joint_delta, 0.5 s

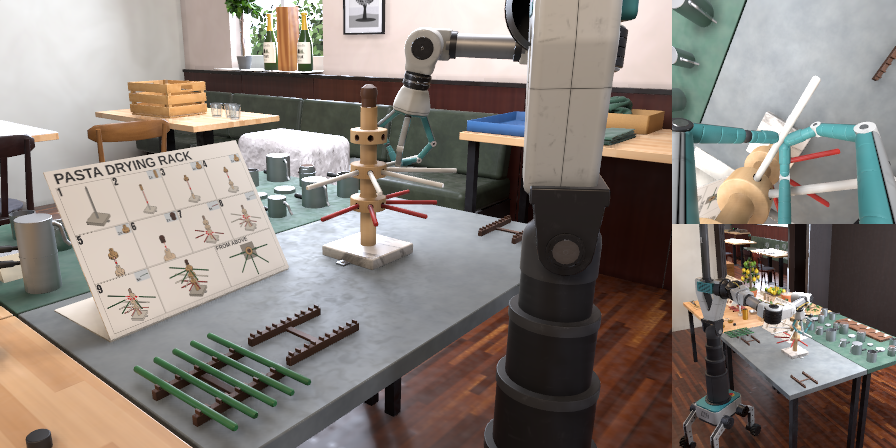R joints 114 114 -111 115 -104 82 30, 322 -548 173, 19 -8 -98, -87 46 -21, 5, tips 0 -14 166, 5 4 167, -5 4 167. Torso joints 367. Base. Camera 81 817 470, 26 -92 -29, -96 -27 -1

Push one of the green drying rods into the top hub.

R500497544498520539492521t500495501i511506501m488505501 B500500500
